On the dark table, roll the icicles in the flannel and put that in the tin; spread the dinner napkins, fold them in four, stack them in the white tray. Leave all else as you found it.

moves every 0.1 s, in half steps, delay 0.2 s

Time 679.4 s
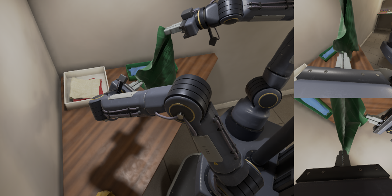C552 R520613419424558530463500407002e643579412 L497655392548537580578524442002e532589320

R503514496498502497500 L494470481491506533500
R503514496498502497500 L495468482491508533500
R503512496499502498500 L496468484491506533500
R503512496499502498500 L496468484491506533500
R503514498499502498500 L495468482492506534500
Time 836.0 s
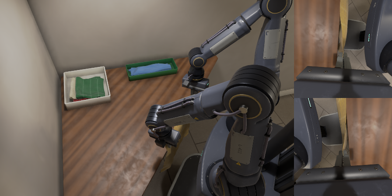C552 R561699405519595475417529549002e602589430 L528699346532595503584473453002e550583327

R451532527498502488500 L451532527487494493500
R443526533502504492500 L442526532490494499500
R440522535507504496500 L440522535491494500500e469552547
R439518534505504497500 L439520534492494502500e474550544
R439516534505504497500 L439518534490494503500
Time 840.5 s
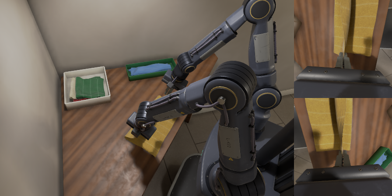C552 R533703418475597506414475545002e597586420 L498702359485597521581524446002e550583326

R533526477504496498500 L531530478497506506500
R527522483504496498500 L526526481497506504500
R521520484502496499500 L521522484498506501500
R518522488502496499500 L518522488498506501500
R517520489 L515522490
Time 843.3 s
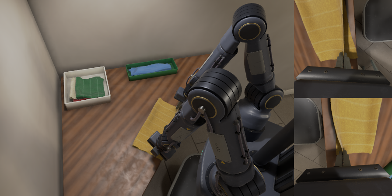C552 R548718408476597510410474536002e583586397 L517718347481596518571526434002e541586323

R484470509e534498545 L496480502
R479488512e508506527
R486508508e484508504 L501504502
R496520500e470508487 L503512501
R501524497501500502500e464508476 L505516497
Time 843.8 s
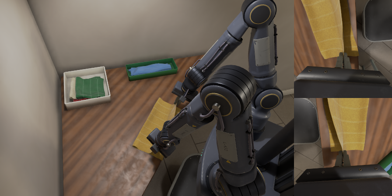C552 R544711410476597510410474536002e593585413 L516714348481597518571526434002e547583322

R505526497 L505516497
R507524496 L505516497
R507520496 L504514498
R505512497 L504508498
R502504499
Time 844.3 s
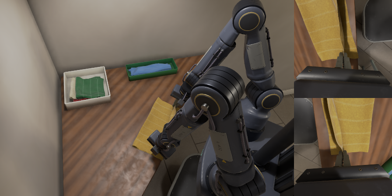C552 R544718410476597510411474536002e582587404 L517718348481597518571526434002e541586324

L502502499
hold
hold
R502500499500500500515 L502502499500500500515
hold
hold
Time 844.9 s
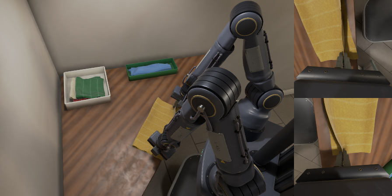C552 R544719410476597510411474536002e581587402 L517719348481596518571526434002e540586323

hold
hold
hold
L504498498
R510500497 L510498492
R517500493 L517498489
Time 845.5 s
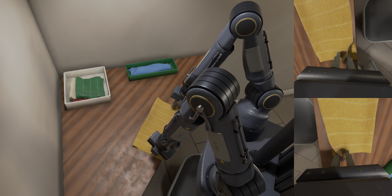C552 R544719410476597510411474536017e581587402 L517719348481596518571526434017e540586323

R521500488 L520498487
R524500489 L524498485
R526500488 L524500485
R525498491 L524498485
R519492494 L520492487
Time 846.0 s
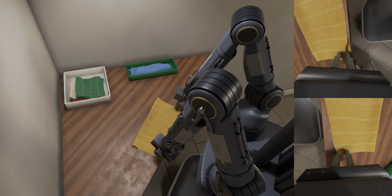C552 R548719408476597510411474536017e580587391 L521719345481596518571526434017e541585322

R517484493 L516484491
R511476494499500498500 L511476496
R505470497e569478622 L506470499
R499468503501500502500e562488593 L501468502
R501474502 L500474500
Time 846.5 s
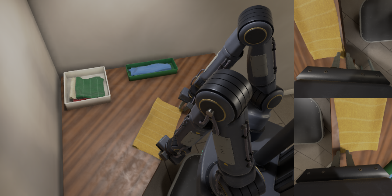C552 R553715406477597509410475537017e590583401 L526715342481596518571526434017e548581318

R502484499 L499484498
hold
L502500499
hold
R500500500500500500540 L502500499499500498540
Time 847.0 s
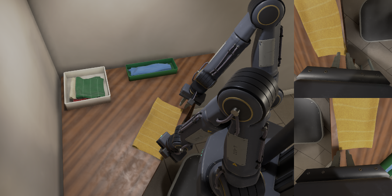C552 R553710406476597510410474536017e596582408 L525710342481596518571526434017e554579316

R492500502498500496540 L494500506498496496540
R482502505494502494540 L485502515498490492540
R471504509492502489540 L478504526497484486540e503512546
R462506509490500485540 L470506532497478481540e501520561
R456508511487502484530 L466506537496476480540e492526564
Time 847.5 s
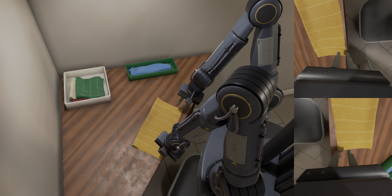C552 R551711407479597508410477537035e596583412 L524711344484597516574523437024e554580319

R457508510487502484500 L465508535496476480527e484528559
R464508508487500484500 L469508531497476481500
R470510507489500488500 L475510525498480483500
R478516505493502492500 L483516519498488488500
R488522502 L491524509500494496500
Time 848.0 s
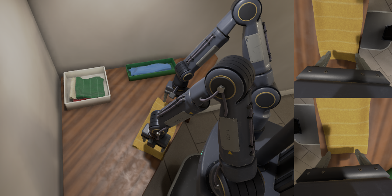C552 R539713410494600497408496540080e589593426 L515713353499599510589505454080e552586335

R496522500 L497524504
R502522499 L500520500
R502518499 L501516497
R502514499 L501512497
L502506499
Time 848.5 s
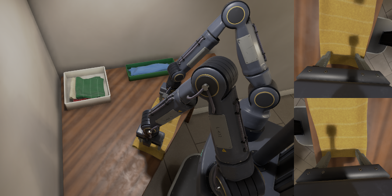C552 R536720411497600494409500541080e582599429 L512719356504599510592500460080e545592340

hold
hold
hold
R488504507500494500500 L499502503500494500500
R474504514500488500500 L497502506500488500500
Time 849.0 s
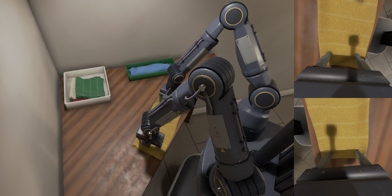C552 R536720411497600494409500541080e582599429 L512720356504599510592500460080e544592341

R463504520500484500500 L494504510500486500500
R460504522500482500500 L495504512500484500500
R459504525500482500500 L497504515500480500500
R462504526500480500500 L501504518500480500500e514510522
R461504528500478500500 L504504520500480500500e518510524
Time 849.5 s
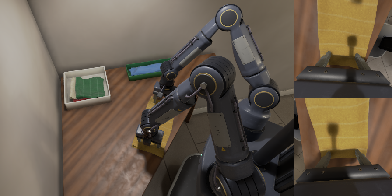C552 R528720416498600494404500529079e580603432 L511720358503599510596500471080e546593343

R462504530500478500500 L508504523502478499500e517508523
R462504530500478500500 L511504524502476499500e518508520
R462504530500476500500 L512504526500476500500
R462504526500476500500 L512504523500476500500
R460504522500476500500 L514504522502476499500
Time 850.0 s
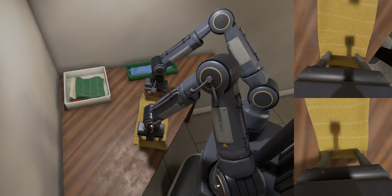C552 R516720424500600493400500506080e576612437 L512720365500600510600500494080e553596350

R463504516500476500500 L516504516502476499500
R465504508500474500500 L517504514500474500500
R466504500500474500500 L520504512500474500500
R464504497500474500500 L519504510500474500500
R465504494500474500500 L518504508500474500500
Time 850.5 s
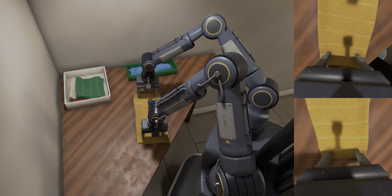C552 R506720428501600493401500485080e571618438 L515720369498599510599500515080e558597353

R464504492500472500500 L521504509500474500500e530508518
R468504492500474500500 L521504509502474499500e530508518
R471504489500474500500 L519504510502474499500e529510516
R471504484500472500500 L522504511500474500500e533510514
R473504483500474500500 L524504510500474500500
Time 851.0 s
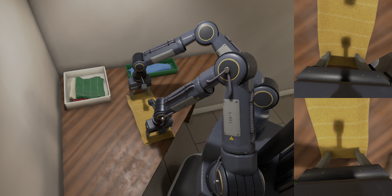C552 R497720427503600493408500462080e565625436 L520720372496599510592500539080e566598357

R476504481500474500500 L524504510500472500500
R478504480500474500500 L522504511500474500500
R479504478500472500500 L522504511500474500500
R479504475500472500500 L524504510500474500500
R483504473500474500500 L523504508500474500500
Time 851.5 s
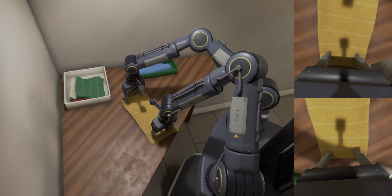C552 R490720423504600494420500440080e560630432 L525720375494599508580500560080e575600360

R484504470500474500500 L524504510500474500500
R486504466500474500500 L524504510500474500500e541516512
R488504466500472500500 L524504507500474500500e540518510
R495504471500474500500 L523504504500474500500e536516508
R499504473500476500500 L523504501500476500500
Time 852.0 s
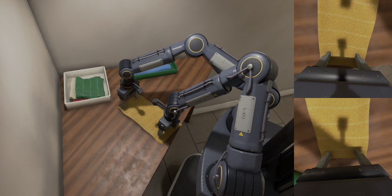C552 R485720415505600496437500423080e555634427 L531720378492599506563500578080e585603362

R509504470500484500500 L529504495498486496500
R518504467 L535502490495494491500
R526504472 L535502485494498489500
R528504480499500498500 L532502483494500489500
R521504488 L521502488
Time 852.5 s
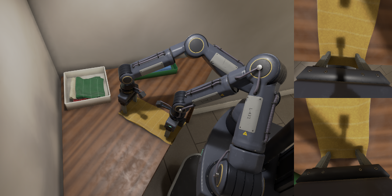C552 R486720408505600497448500414080e554633425 L538720377495600503552500586080e593605362

hold
hold
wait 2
R504490498 L502488499
R504476498 L501472497
R504466498 L498464496e517488486
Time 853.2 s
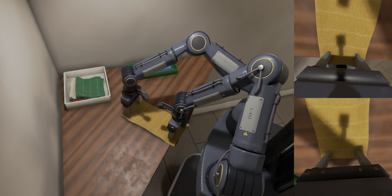C552 R489720406506600497448500414080e555630426 L541720375498600501552500586080e593604361

R508464498499504503500 L498466496499504503500
R515472499499514507500 L494476497499516507500
R521482500501522511500 L490484494501526511500
R524486503500524512500 L488488491500530513500
R528486501500524512500 L485488490500530513500
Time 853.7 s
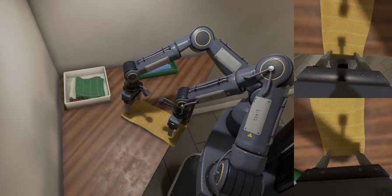C552 R491713406503600496444498417080e559624427 L540713375496600501556501583080e597601357

R530486500500526513500 L484488491501530515500
R528488501500526513500 L485490490501530515500
R526488502499526514500 L485490490500532513500e496484484
R526486502500526513500 L484488491500532513500e491482484
R528486501500526512500 L483488489501530515500e487480480
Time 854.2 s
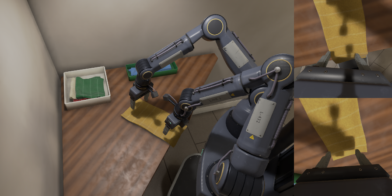C552 R498710407490599497427491433080e569613430 L536710373484599505577509563080e597596352

R527486499500526512500 L485488490501530515500e482478476
R528488501500526513500 L486490492500530513500e475476475
R528486501500526513500 L485490490500532513500e469474473
R527486499500526512500 L484490491500530513500
R527488499500526513500 L485490493500530513500
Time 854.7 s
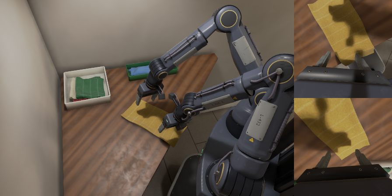C552 R505706408477597501414480453080e578602428 L531707371474596512590520538080e593590346

R529490498500526513500 L487492493502532512500
R527490495499526514500 L487494493500530513500
R526494493499524514500 L488494495500528516500
R527496492500522516500e514472458 L490494499499528519500
R527498487498520517500e511474449 L491496500499524519500
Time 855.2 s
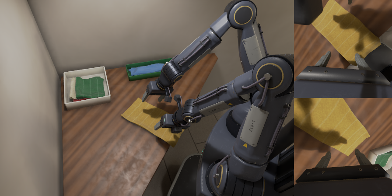C552 R513703408465593508408468476080e585592420 L527705369467592521594532510080e581583337

R526500486496518518500 L494498501499522519500
R526500486495516516500 L496500500498520517500
R525502484496516514500 L496500500500518516500
R522504486496514514500 L495500503499516514500
R522504486497514515500 L495500503498518517500
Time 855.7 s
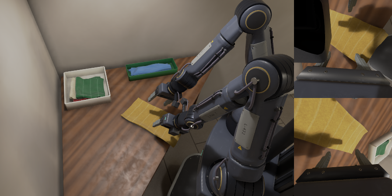C552 R520703405453587512412453493080e587585405 L524704369457585529587548488080e573582334

R525502484496518518500 L496502505497522520500
R529502477495520521500 L496502505498524522500
R529504477495520523500 L494502506498524522500e478512521
R529504477495520523500 L494502506498524522500
R529504477495518521500 L494502506498524522500
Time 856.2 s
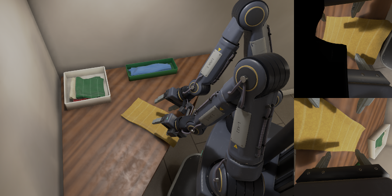C552 R527704400442580518420440508080e587587412 L523705370449578537574562471080e569583337

R526504481496516518500 L496502505497522520500
R517502486496512514500 L497500504499516514500
R510500492498508508500 L500500500499508507500
L502500499501502502500
R502500499
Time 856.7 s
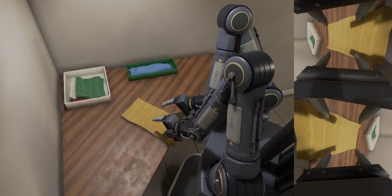C552 R534706395431569525436427523080e576594412 L521705372444569547553573456080e566588344

R502500499
hold
hold
L499498498
hold
L499498498
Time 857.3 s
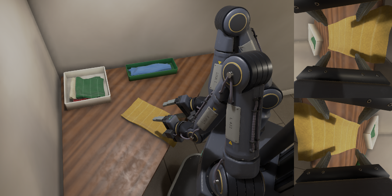C552 R534706395431568525436427524080e575595412 L521705372444568547553573457080e565588344

hold
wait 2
B496500500
B484500500
B468500500
B456500500
